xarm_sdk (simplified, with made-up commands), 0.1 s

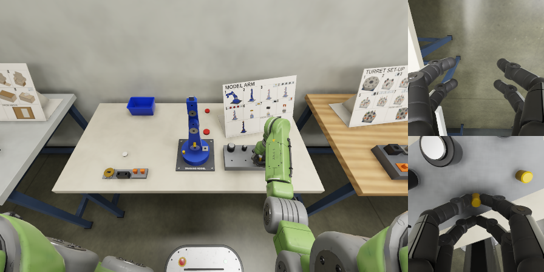R 524 -276 61, 0 0 -100, -43 -90 0, 7, tips 19 -11 146, 18 12 146, -18 5 145, -18 -4 146. L 186 603 202, 0 -1 -100, -100 0 0, 58, tips 18 37 146, 18 -37 147, -18 -37 147, -18 37 147. Base. Head 0 52. Camera 108 1 804, 61 0 -79, -1 -100 0
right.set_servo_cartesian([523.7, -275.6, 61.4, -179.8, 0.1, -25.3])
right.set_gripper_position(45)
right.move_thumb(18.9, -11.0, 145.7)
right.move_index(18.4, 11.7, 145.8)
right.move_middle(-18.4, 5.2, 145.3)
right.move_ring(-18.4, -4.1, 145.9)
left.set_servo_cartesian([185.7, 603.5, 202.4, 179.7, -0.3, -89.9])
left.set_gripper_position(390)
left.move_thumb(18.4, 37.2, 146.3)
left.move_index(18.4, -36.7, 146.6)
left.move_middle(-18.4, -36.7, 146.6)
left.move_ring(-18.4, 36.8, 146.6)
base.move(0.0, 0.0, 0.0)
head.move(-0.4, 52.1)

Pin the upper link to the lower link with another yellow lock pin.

right.set_servo_cartesian([524.0, -273.1, 89.3, -179.7, -0.4, -25.0])
right.set_gripper_position(0)
right.move_thumb(18.7, 13.6, 130.8)
right.move_index(18.4, -25.2, 122.8)
right.move_middle(-18.4, -27.1, 122.2)
right.move_ring(-18.4, 30.7, 121.0)
left.set_servo_cartesian([185.5, 603.5, 202.5, 179.8, -0.3, -89.9])
left.set_gripper_position(393)
left.move_thumb(18.4, 37.3, 146.4)
left.move_index(18.4, -36.9, 146.7)
left.move_middle(-18.4, -36.9, 146.7)
left.move_ring(-18.4, 37.1, 146.7)
base.move(0.1, 0.0, 0.0)
